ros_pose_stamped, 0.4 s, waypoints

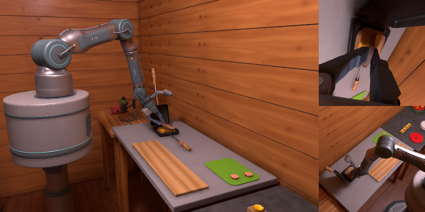R 585 345 74, 56 6 -83, 81 18 56, 8. Base. Camera 250 -1153 568, 20 95 -24, 98 -21 0
pose: {position: {x: 0.5847, y: 0.3447, z: 0.0742}, orientation: {x: 0.605, y: 0.740, z: 0.208, w: 0.207}}
gripper: {position: 0.0078}
base: {forward: 0.0000, left: 0.0000, turn_left: 0.000}

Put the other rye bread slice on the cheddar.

pose: {position: {x: 0.5863, y: 0.3453, z: 0.0599}, orientation: {x: 0.622, y: 0.746, z: 0.181, w: 0.157}}
gripper: {position: 0.0088}
